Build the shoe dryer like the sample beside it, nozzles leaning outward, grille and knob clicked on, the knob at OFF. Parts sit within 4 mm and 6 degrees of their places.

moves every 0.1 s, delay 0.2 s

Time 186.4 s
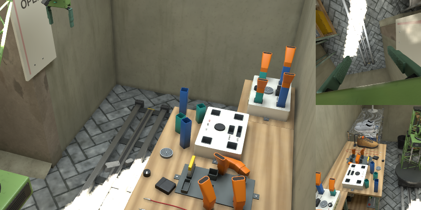C536 R379683670500600500404500530104e366581561

hold
B500500497
B499500489
B498500477
B496500465
B495500455
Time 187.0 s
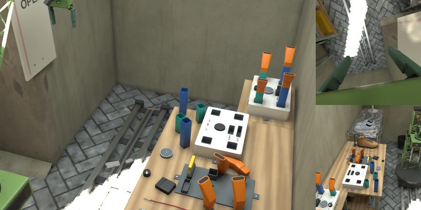C536 R384683669500600500405500532104e367581561

B494500446
B494500438
B493499431
B493498426
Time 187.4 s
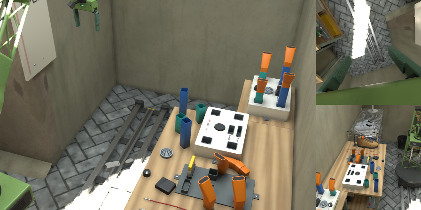C536 R418683659500600500411500545104e384581555

B492498423
B492498422
B492497423
B493497425
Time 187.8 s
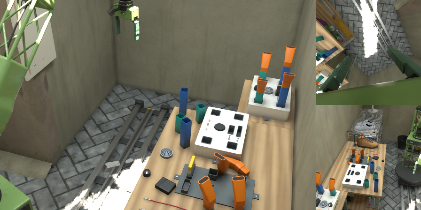C536 R468683633500600500423500564104e411581541

B493497428
B494496434
B495496441
B496497450
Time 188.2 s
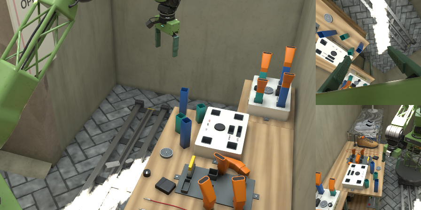C536 R512683597500600500439500580104e436581519

B497498460
B498498470
B499499481
B499500492
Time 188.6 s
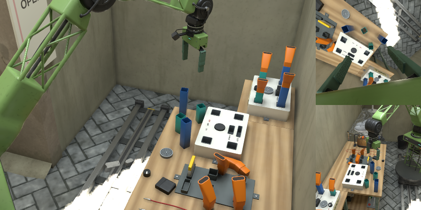C536 R535683569500600500451500587104e450581501

hold
hold
hold
hold
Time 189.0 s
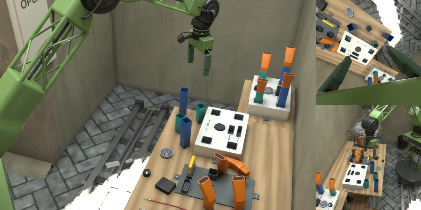C536 R539683564500600500453500588104e453581497

R500502500
R500509500e500509500
R500517500e500518500
R500524500e500523500
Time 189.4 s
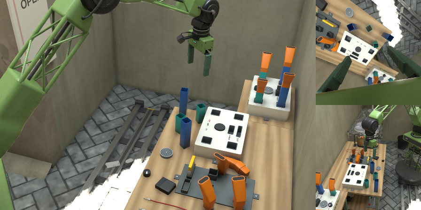C536 R539684564500600500453500588104e453581497

R500525500e501523500
R500525500e501522501
R500521500e500520500
R500514500e499518499
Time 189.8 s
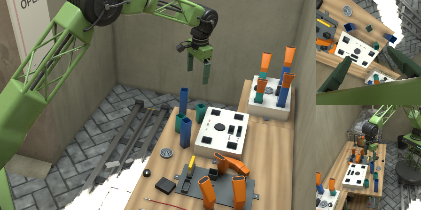C536 R539694564500600500453500588104e453590497

Re499510499
hold
hold
hold
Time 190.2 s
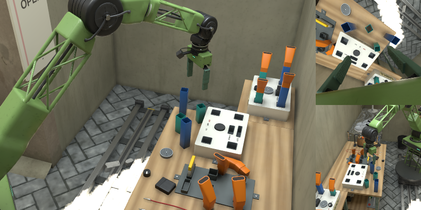C536 R539699564500600500453500588104e453597497

hold
R498507486500505500488
R497515471500510500500
R496520456500515500500
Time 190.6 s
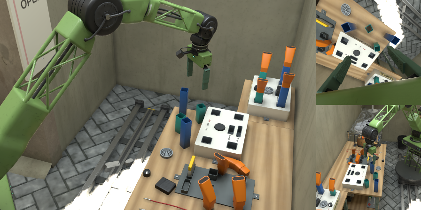C536 R538700564500600500454500589104e453597497

R494525448500518500500
R493528444500519500500
R494528443500519500500
R494529443500520500500
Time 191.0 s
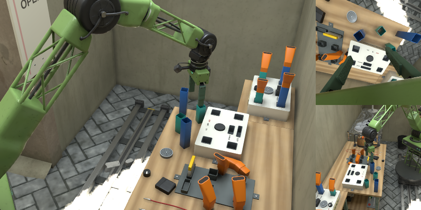C536 R536710544500600500476500597092e452591488

R494528443500520500500
R493527444500519500500
R494529444499519501500
R495530449499518501500
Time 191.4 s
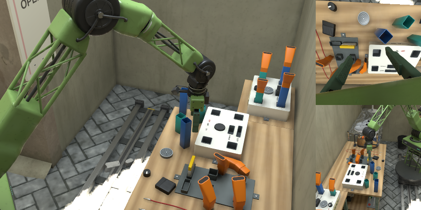C536 R534722519501600501506499600092e454587476

R495530457500515500500
R496525474500509500500
R499519490
R500512499
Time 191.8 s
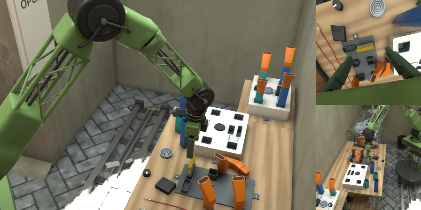C536 R531735498500600501530499595092e458587467

R500505499499500500500
hold
hold
hold
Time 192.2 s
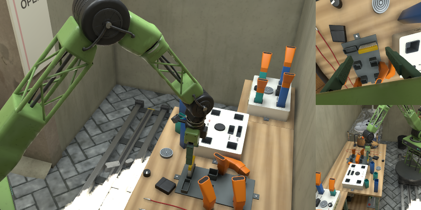C536 R531739497500600500532500595092e461589467

R500509499
R500519499
R501527499
R500528499
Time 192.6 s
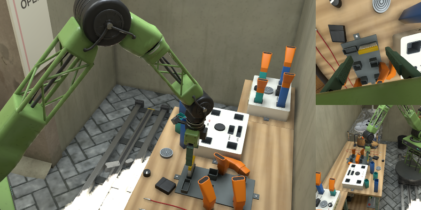C536 R531742497500600500532500595092e462590467

R501523499
R500514500
R500506500
R500502500
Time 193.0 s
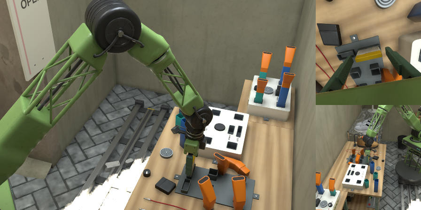C536 R531752497500600500532500595092e468596469

hold
hold
R500500500500500500464
hold
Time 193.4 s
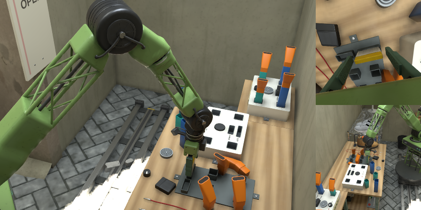C536 R531753497500600500532500595092e469597469

hold
hold
hold
hold
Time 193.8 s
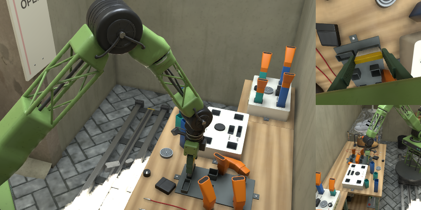C536 R531753497500600500532500595068e469597470

hold
hold
R500497500
R500486500
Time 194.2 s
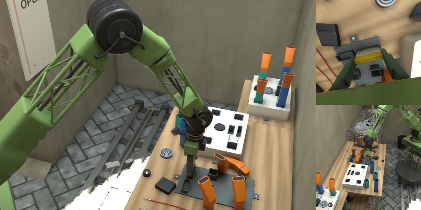C536 R531753497500600500532500595067e469597470

R501471501
R505457504
R512452510
R526463523
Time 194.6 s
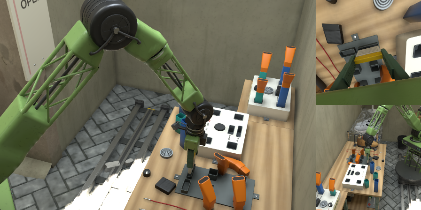C536 R532745497500600500532500595067e466593468

R540480535
R548494541
R549498541
R549499541
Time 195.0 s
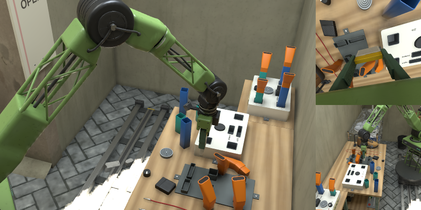C536 R545731508499600499532501595067e463592470

R549500541
R549499542
R548500541
R545502539
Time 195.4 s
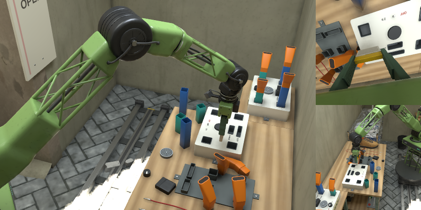C536 R566730526499600499532501595067e475607480

R540505534
R526511522
R512514510
R504509503
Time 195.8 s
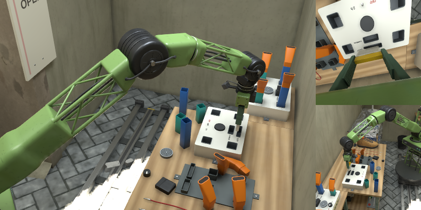C536 R584730541499600499531501595067e486628489

R502506501
hold
R500501500
hold
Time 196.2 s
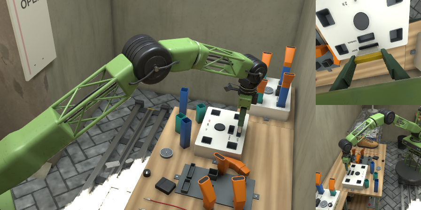C536 R586734543500600500532500595067e489634491

hold
R500509501
R500517501
R500521501
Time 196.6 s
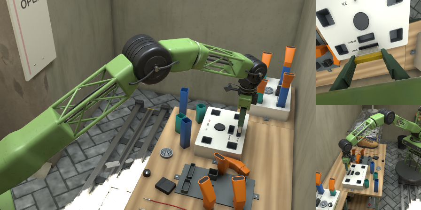C536 R586734543500600500532500595067e489634492

R500518500
R500519500
R500524500
R500525500
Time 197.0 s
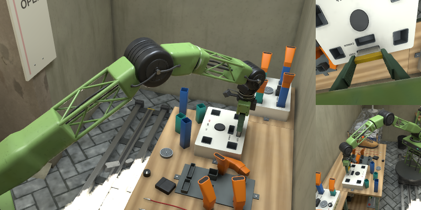C536 R586742543500600500532500595067e491637492

R500522500
R500515500
R500515500500500500500
R500512500
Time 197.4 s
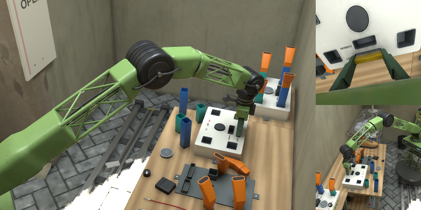C536 R586747543500600500532500595067e492640493

R500508500
R500505500
R500502500
R500501500
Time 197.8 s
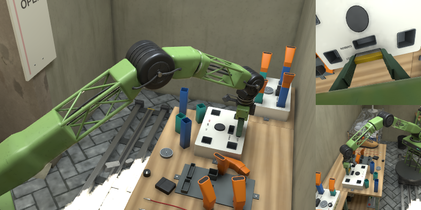C536 R586747543500600500532500595067e492639493

hold
hold
R500501500500500500513
hold
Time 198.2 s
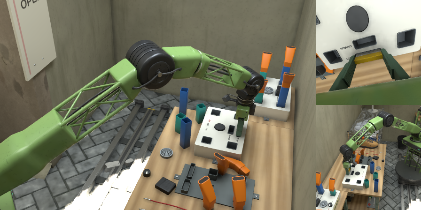C536 R586747543500600500532500595067e492639493

hold
hold
R500492500
R500478500
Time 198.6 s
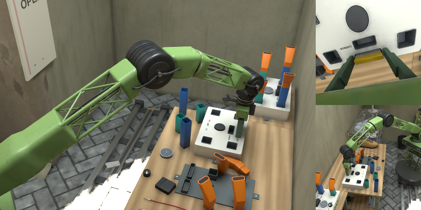C536 R586748543500600500532500595080e492639493

R495463499
R487454497
R472457493
R455473489500499500500
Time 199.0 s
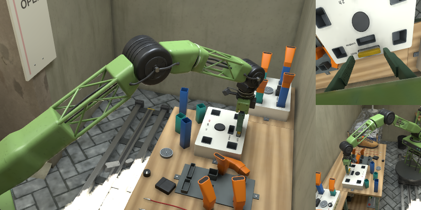C536 R584737543500600500532500595080e489635492

R444488487
R440494486
R439495485
R439496486
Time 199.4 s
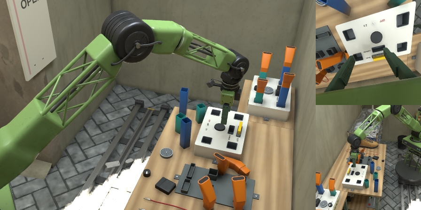C536 R564726538501600500531500595080e476613488

R440496486500500501500
R440496486
R440498486500499501500
R440503486
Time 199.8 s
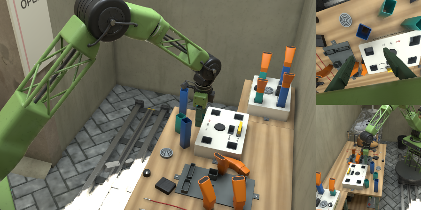C536 R538724532501600500531499595080e460595483

R447516487
R456533490
R471547493
R485551496
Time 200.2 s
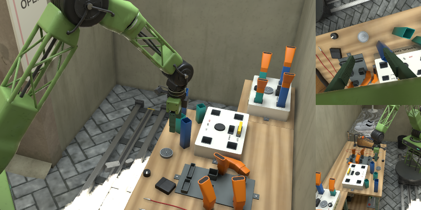C536 R514728526501600501530499595080e446583480

R495543499
R499529500
R500515500
R500508500
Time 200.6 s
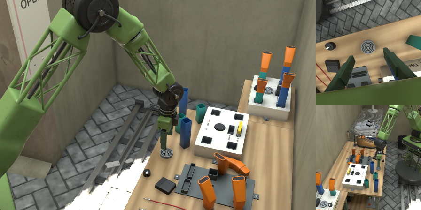C536 R508748524500600500530500595080e452590486

R500503500
R500500500
hold
hold
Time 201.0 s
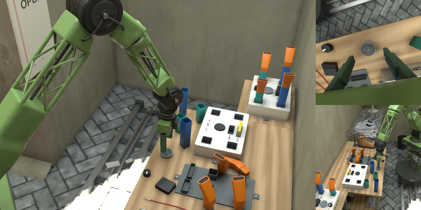C536 R508751524500600500530500595080e454592487

R500509499500500500493
R501519499
R501526500
R500527500
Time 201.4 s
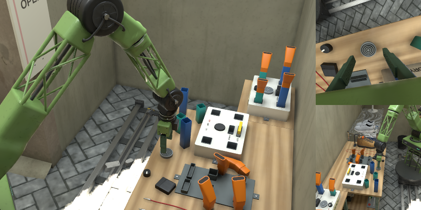C536 R508754524500600500530500595073e455593488

R500522500
R500514500
R500506500
hold
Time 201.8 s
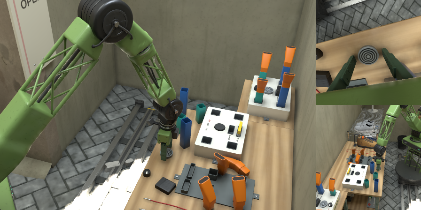C536 R508764524500600500530500595073e460600492

hold
hold
R500500500500500500470
hold
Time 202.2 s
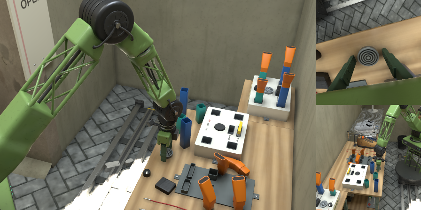C536 R508765524500600500530500595073e461601492

hold
hold
hold
hold
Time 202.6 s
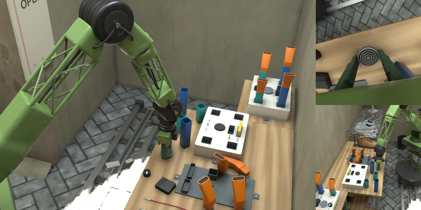C536 R508765524500600500530500595054e461601492

R500497500
R500484500
R500468500
R500451500
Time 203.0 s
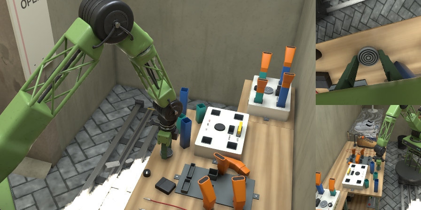C536 R508762524500600500530500595053e460599491

R502441500
R507436503
R515440507
R531454514
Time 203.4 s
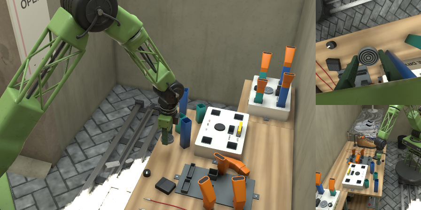C536 R508741524500600500530500595053e451589485

R546469520
R556487524
R559497526
R561502527500501500500
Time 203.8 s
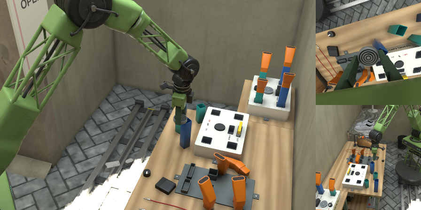C536 R524723531500600500530500595053e448585481

R560505527
R559512526
R555522524
R543537518
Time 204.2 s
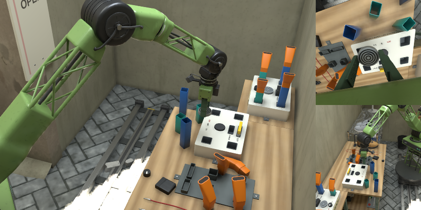C536 R549723542499600500531501595053e463600488

R528546512
R514539507
R505526503
R501512500
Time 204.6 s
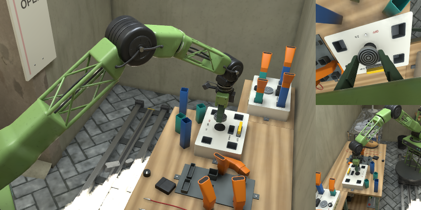C536 R565738549499600500531501595053e477620495

R501507500
R500503500
hold
hold
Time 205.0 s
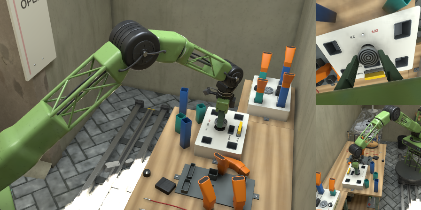C536 R566744550500600500531500595053e480624497

hold
R500509500
R499517500
R499519500
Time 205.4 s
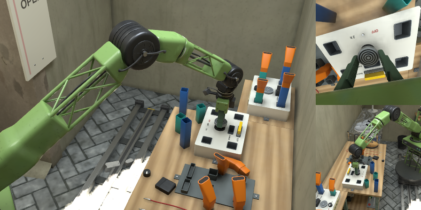C536 R566744550500600500531500595053e480624497

R500514500
R500514500
R500519500500501500500
R500519500
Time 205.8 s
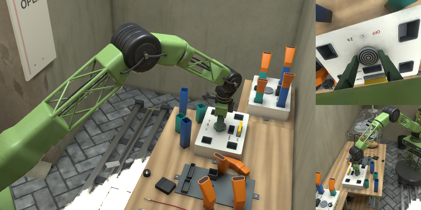C536 R565749550500600500531500595053e481627498

hold
R500513500
R500507500
R500501500
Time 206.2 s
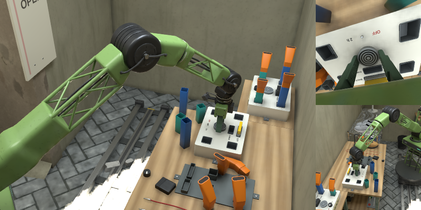C536 R565750550500600500532500595053e481627498

R500497500
R500496500
hold
hold
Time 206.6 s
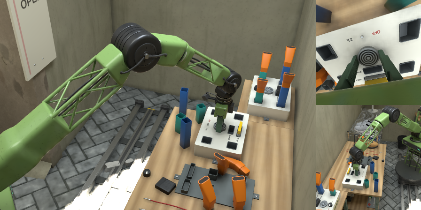C536 R565750550500600500532500595053e481627498

R500496500500500500514
hold
hold
hold
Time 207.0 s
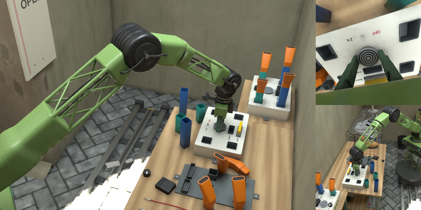C536 R566749550500600500532499595056e481627497

R500501500
hold
R499492501
R497479503
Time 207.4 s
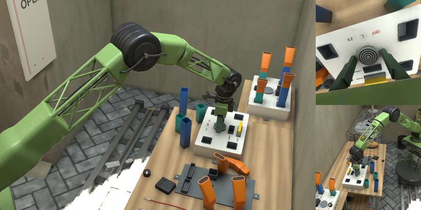C536 R566749550500600500532500595067e481626497

R488470515500499500500
R475473532
R464479545
R461479548500499500500
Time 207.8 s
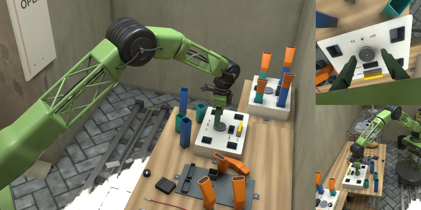C536 R562739554500600501531499595067e477622498

R461480548500498500500
R462481548
R463481547
R465481544500499500500
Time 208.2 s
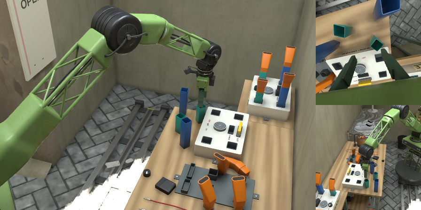C536 R545731575500600500529500596067e466617508

R471486536
R481491524
R490496512
R495498505
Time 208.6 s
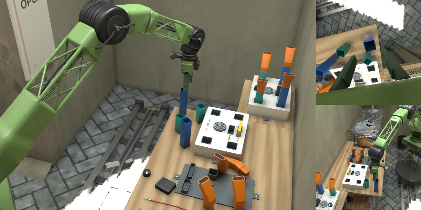C536 R531723592501600500528500596067e456615517

R498499503
hold
hold
hold
